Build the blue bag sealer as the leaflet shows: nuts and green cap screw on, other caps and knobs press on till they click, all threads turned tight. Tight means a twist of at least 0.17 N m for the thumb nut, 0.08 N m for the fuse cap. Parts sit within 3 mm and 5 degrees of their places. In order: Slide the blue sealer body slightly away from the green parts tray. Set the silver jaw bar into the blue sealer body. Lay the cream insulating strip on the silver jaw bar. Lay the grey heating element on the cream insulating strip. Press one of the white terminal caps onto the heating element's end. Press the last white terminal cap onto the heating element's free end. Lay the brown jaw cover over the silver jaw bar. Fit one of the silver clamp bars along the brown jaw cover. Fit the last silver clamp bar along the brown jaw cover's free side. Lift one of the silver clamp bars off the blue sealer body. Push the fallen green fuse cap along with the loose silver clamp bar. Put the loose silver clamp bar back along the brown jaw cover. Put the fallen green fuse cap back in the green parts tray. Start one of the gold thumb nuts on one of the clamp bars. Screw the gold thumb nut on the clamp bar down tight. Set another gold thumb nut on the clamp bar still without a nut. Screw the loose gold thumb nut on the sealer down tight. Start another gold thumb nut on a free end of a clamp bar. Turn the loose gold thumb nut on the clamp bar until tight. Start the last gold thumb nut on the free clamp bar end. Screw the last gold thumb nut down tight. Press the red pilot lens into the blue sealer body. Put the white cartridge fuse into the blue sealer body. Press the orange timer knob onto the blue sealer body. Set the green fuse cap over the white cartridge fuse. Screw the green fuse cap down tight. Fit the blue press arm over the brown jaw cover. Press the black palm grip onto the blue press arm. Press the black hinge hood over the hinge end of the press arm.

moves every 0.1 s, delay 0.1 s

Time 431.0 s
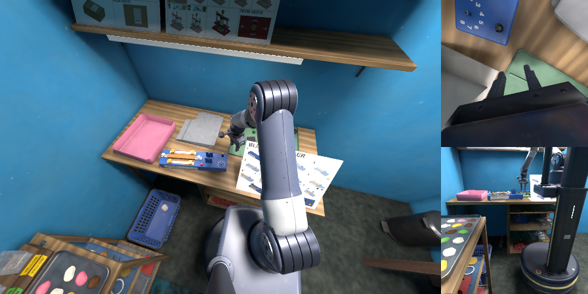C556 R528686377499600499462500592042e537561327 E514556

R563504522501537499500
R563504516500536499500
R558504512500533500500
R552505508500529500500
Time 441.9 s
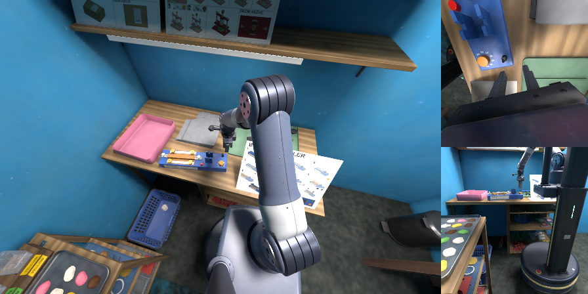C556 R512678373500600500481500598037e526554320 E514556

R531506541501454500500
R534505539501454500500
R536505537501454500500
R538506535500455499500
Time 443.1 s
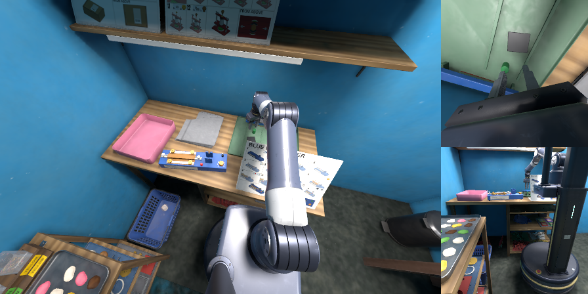C556 R557686416500600500413499450037e551590340 E514556

R512508509500486499500
R507507504500494499500
hold
hold
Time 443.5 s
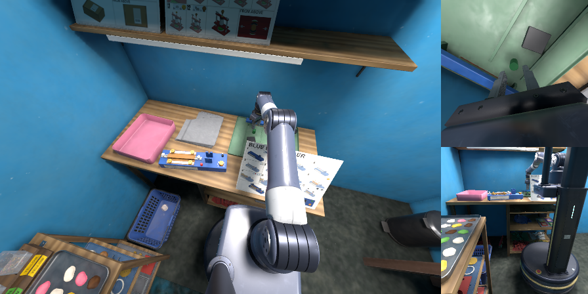C556 R561689419500600500421500439037e553596342 E514556

hold
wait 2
R499499499
hold
hold
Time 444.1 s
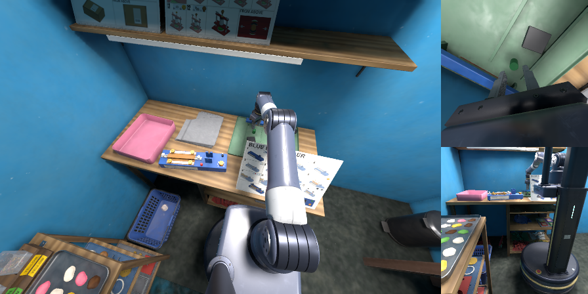C556 R560689419500600500421500439037e552596342 E514556

hold
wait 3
R501509499
R502519500500499501500
R502524500
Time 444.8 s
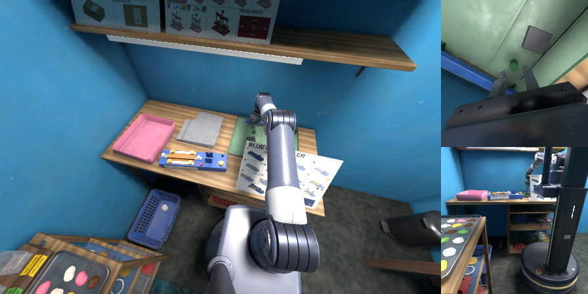C556 R561693419500600499421500439037e553599342 E514556

R502522500
R501517499
R500512499
R500505499
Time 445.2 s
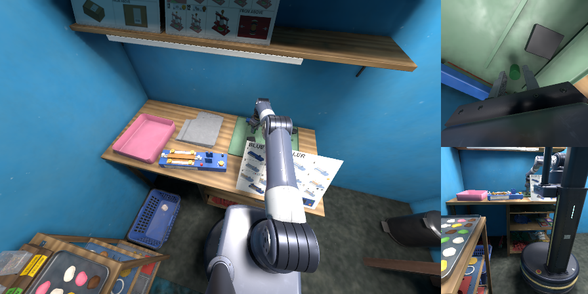C556 R561701419500600500421499439037e553606343 E514556

R500501499
hold
hold
R500499499500500500463
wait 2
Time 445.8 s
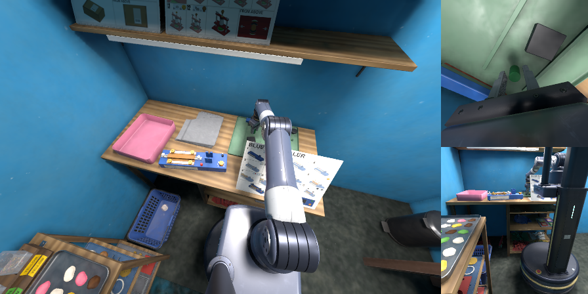C556 R561702419500600499421499439029e553606343 E514556

hold
hold
hold
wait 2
R493489494501491500500
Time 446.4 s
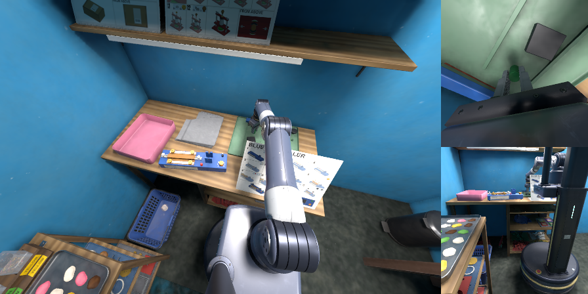C556 R561702419500600499421499439022e553606343 E514556

R484480489501480500500
R470478482500467499500
R461483476499457499500
R456484472500453500500
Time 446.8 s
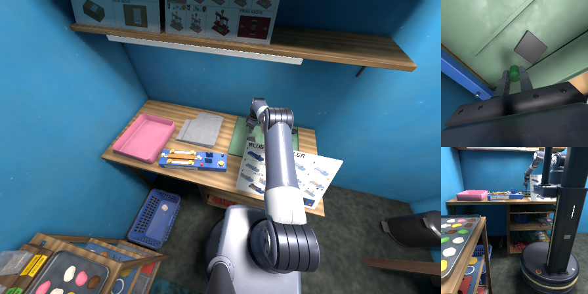C556 R549694412500600500456500410022e546590341 E514556

R456484470500452500500
R458484467500451500500
R461484465499451500500
R464484462499452500500
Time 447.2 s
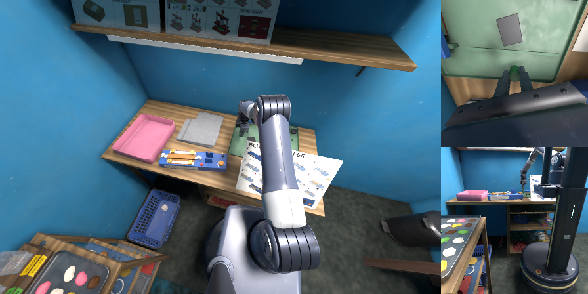C556 R531687399500600500528500404022e536573334 E514556

R467484460500452500500
R469484457500451500500
R471485456500452500500
R472485457499453500500
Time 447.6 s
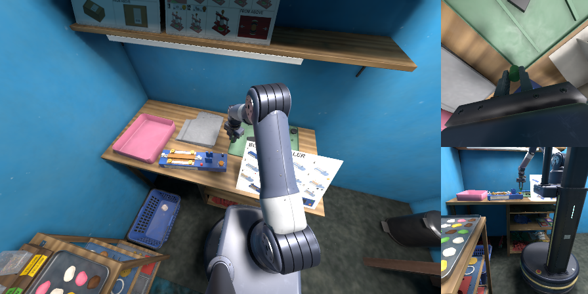C556 R517681381500600501585500447022e528560325 E514556

R474486459499456500500
R478489464500462500500
R482493471500469500500
R488499479499479500500
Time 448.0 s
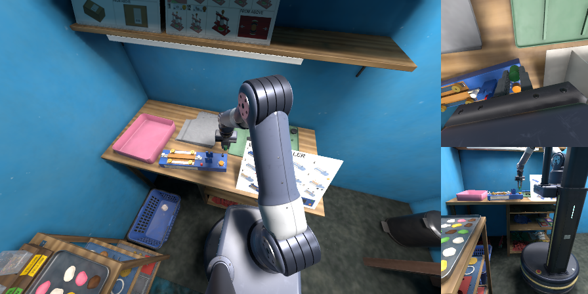C556 R506676366501600500600499502022e523551316 E514556

R493503487500489500500
R497503494500495501500
R500501498
hold
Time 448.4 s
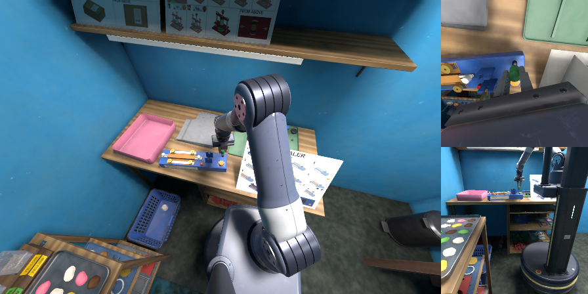C556 R504677362500600500599500513022e522551315 E514556

hold
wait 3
R500501500
R500503500
R501503500
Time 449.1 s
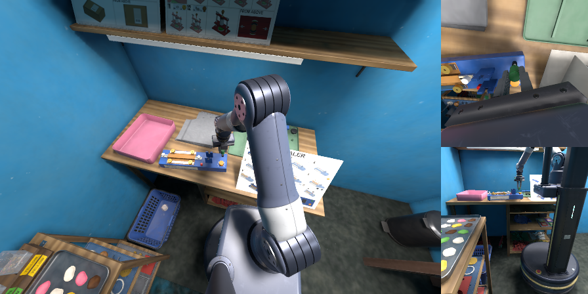C556 R504678363500600500599500513022e521551316 E514556

R501503499
R501503499
R501503499
R501502499
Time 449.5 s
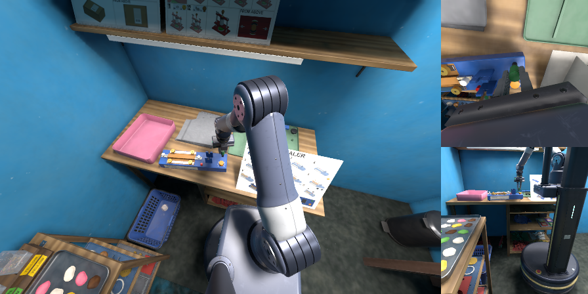C556 R504680363500600500599500513022e521552316 E514556

hold
hold
hold
R501505499
R501511499
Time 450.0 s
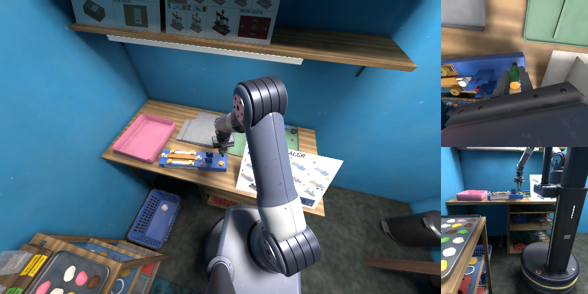C556 R504681363500600500599500513022e521553317 E514556

R500513500
R500510500500504500500
R501505499500525500500
R501502499500548500500
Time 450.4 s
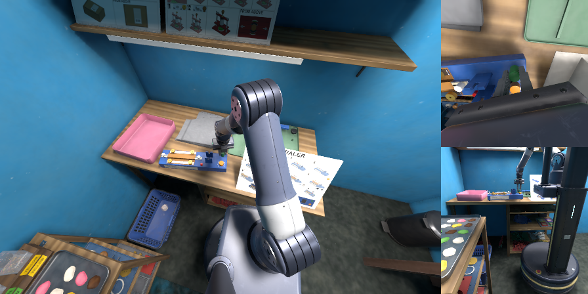C556 R504685363500600500600500506022e520556319 E514556

R500502499500558500500
R500502499500560500500
R500502499500561500500
R500501499500561501500
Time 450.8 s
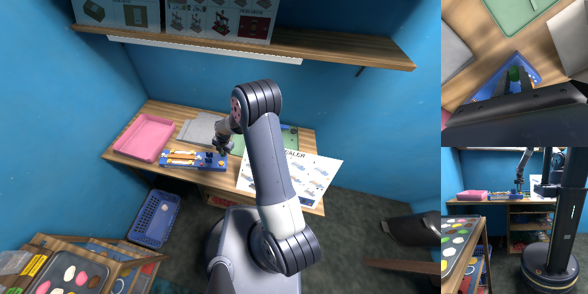C556 R504685363500600500570500429022e520556319 E514556

R500501499500561501500
R500501499500560501500
R499501500500561501500
R499501500500561501500
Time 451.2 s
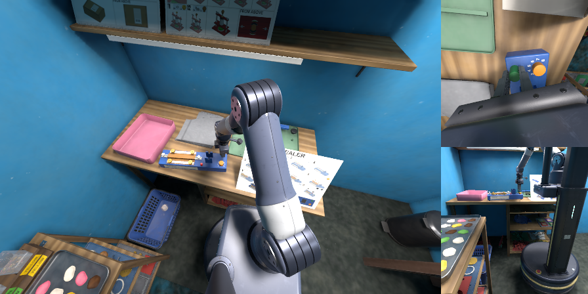C556 R504685363500600500488500401022e520556319 E514556

R499501500500561501500
R499501500500561501500
R500501500501561501500
R500501501501561501500
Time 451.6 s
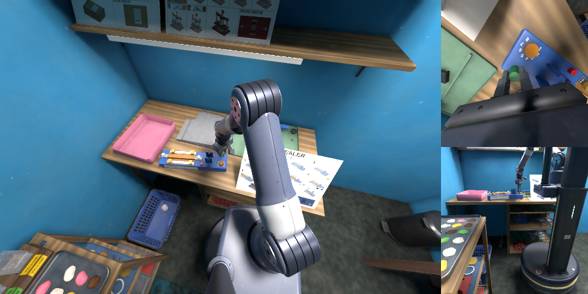C556 R504685362500600499415500448022e520556319 E514556

R500501501501560501500
R500501501501561501500
R500501501501561501500
R500501501501561501500
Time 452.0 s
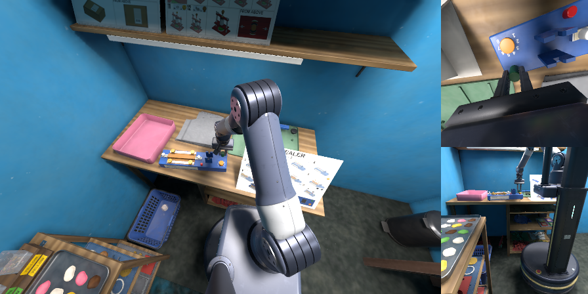C556 R504685362500600499406501534022e520556319 E514556

R500501501501561501500
R501501501501561501500
R501501500501561501500
R501501500501561501500
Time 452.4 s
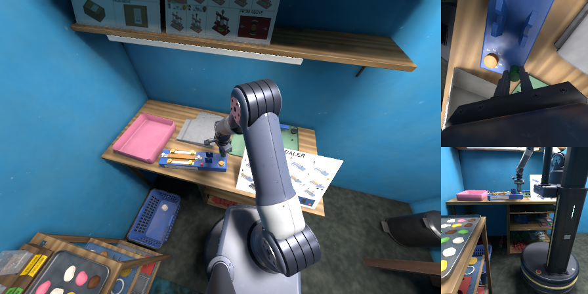C556 R504685362500600499468501595022e520556319 E514556

R501501500501561500500
R501501500501561500500
R501500500501561501500
R501500500501558500500
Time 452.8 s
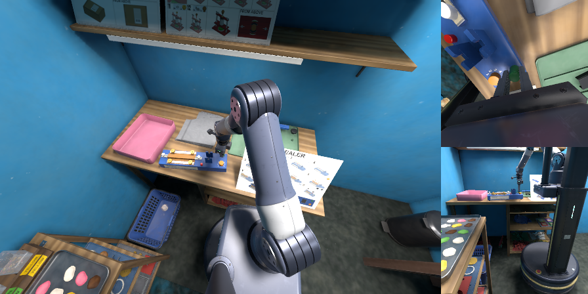C556 R504685363500600499553500584022e520556319 E514556

R501500499501536500500
R501500499501513500500
hold
hold
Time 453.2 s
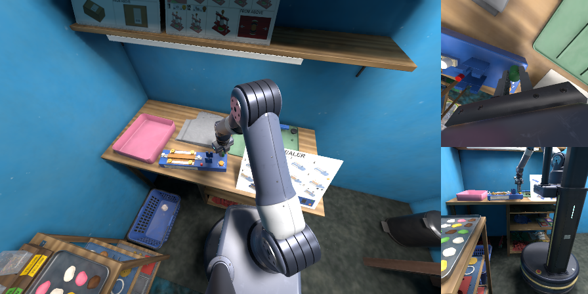C556 R504685363500600500585500553022e520556319 E514556

R501500499501475500510
R501500499501450500507
R501500500501440500500
R501499500501440499500
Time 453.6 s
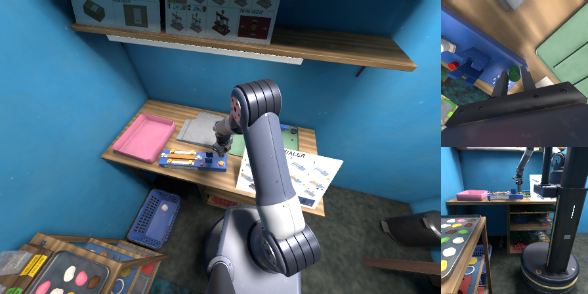C556 R504686362500600500551500586029e520556319 E514556

R501499499500440499500
R500499499500439500500
R501499499500439500500
R501499499500440500500
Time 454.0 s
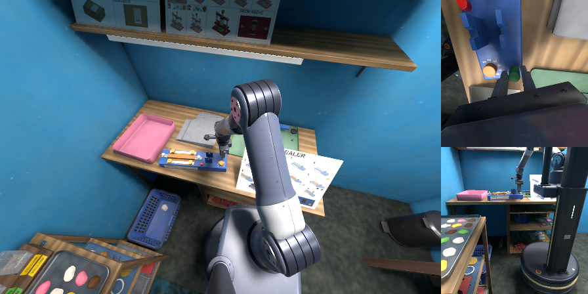C556 R504686363500600500464500593029e520556319 E514556

R501499499500440500500
R501500499500440500500
R501500499501440500500
R500499499501439500500
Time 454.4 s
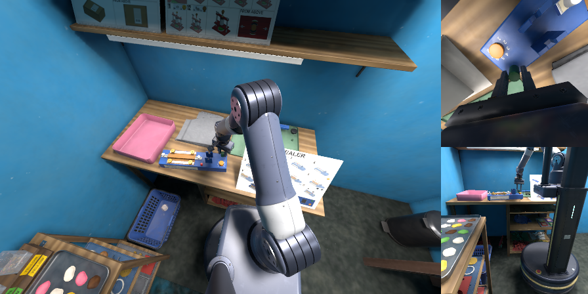C556 R504686363500600500405500531029e520556319 E514556

R500499499500439499500
R501499499500440499500
R501499499500441500500
R501499500500439500500
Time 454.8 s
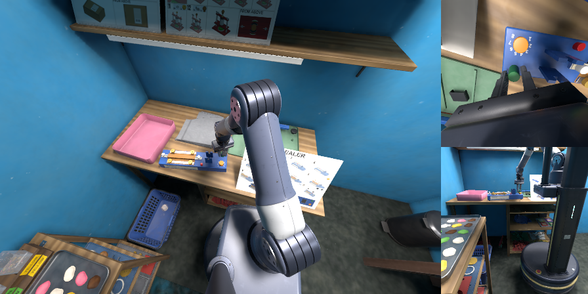C556 R504686362500600500417500445029e520556319 E514556

R501499499500439500500
R501499499500440500500
R501499499501440500500
R501500500501440499500
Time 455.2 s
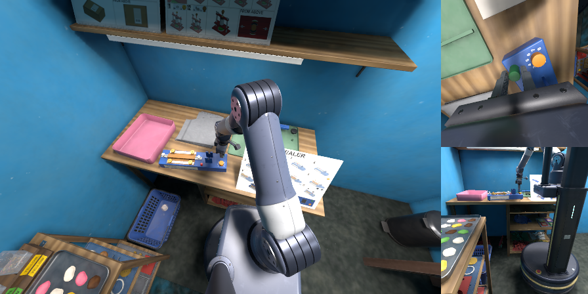C556 R504686363500600499492499400029e520556319 E514556

R501500499500440499500
R500499499500440500500
R501499499500440500500
R501499499501440500500
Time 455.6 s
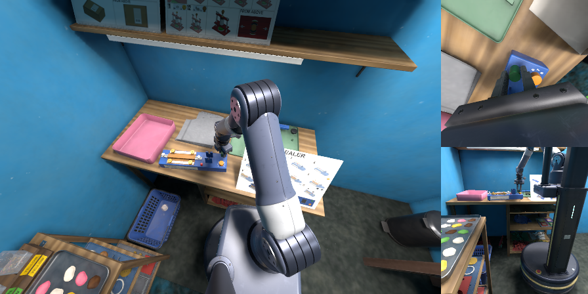C556 R504686363500600500573500431029e520556319 E514556

R501499499500439500500
R501499499500444500500
R501499499500465500500
hold
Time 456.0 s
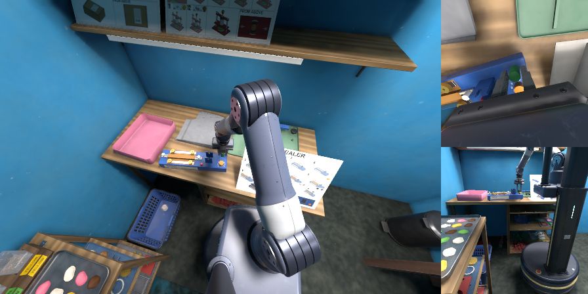C556 R504686363500600500600500508029e520556319 E514556

hold
hold
R500500500501525500471
R500500500500550500500
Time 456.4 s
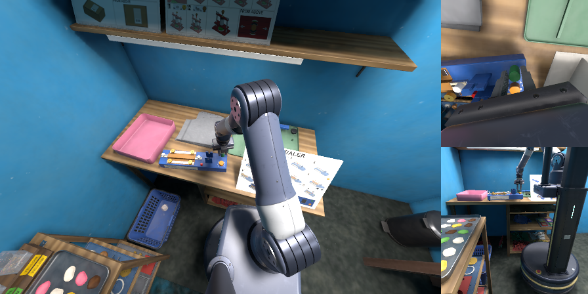C556 R504686363500600500600500508028e520556319 E514556

R501499499500560501500
R500499499500560501500
R500499499500561501500
R500499499500560501500
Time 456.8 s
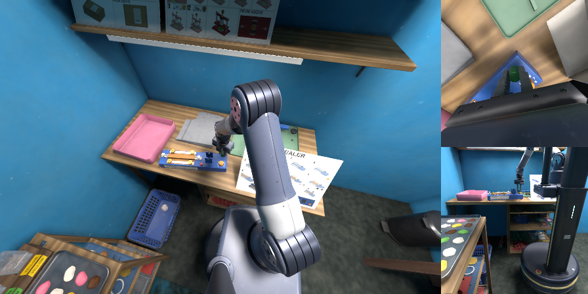C556 R504686363500600500570499429022e520556319 E514556

R499499499500560501500
R499499499500561501500
R499499500500560501500
R499499500501561501500
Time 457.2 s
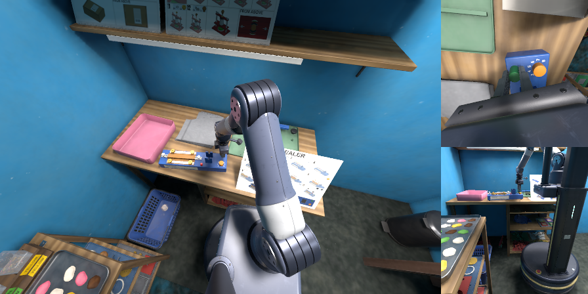C556 R504686362501600499488499401022e520556319 E514556

R499499500501560501500
R499499500501560501500
R499499501501560501500
R499499501501560501500
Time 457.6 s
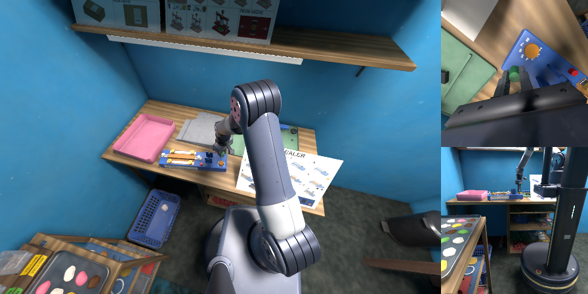C556 R504686362501600499415500447022e520556319 E514556

R500499501501560501500
R500499501501560501500
R500499501501561500500
R500499501501561500500
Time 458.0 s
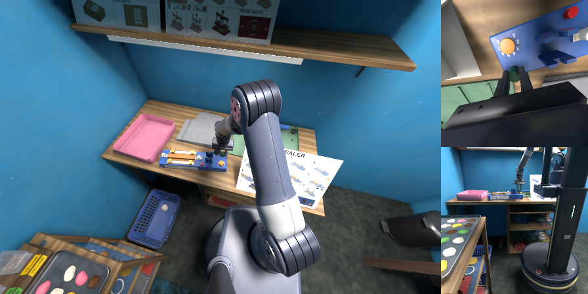C556 R504686362500600499406500534022e520556319 E514556

R501498501501560500500
R501498501501560500500
R501498501501560500500
R501498500501561500500
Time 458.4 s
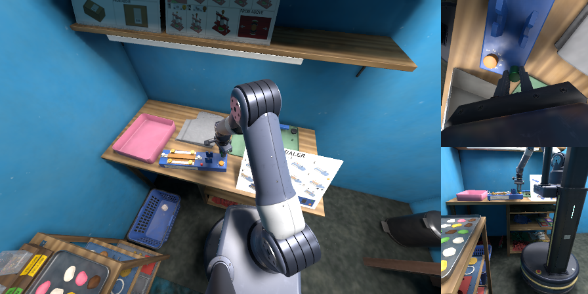C556 R504686362500600499467500595022e520556319 E514556

R501498500501561500500
R501498500500560500500
R501498500500560500500
R501498499501557500500
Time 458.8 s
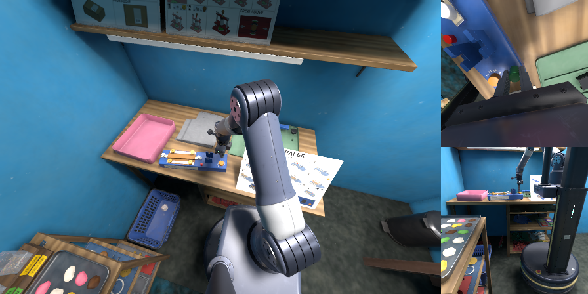C556 R504686363500600500553500585022e520556319 E514556

R501498499500536500500
R501498499500513500500
hold
hold
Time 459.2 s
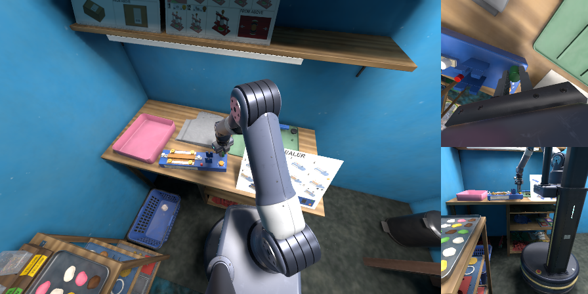C556 R504686363500600500584500554022e520556319 E514556

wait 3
R502497498
hold
hold
R502497498500475500510
R502497498500450500507
R502497499501441500500
